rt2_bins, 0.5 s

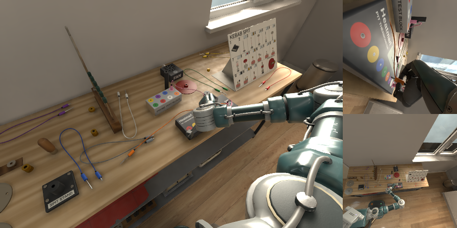R 433 -463 70, -9 -81 -58, 99 -11 0, 2, tips 19 34 106, 19 56 108, 7 45 63, -10 43 56, -22 42 50. Base. Camera 119 -45 594, 57 -33 -76, -51 -86 0

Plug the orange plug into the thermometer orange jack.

0 127 127 129 128 128 126 255 128 128 128 128 128 128 128 128 128 128 128 128 128 128 128 128 128 128
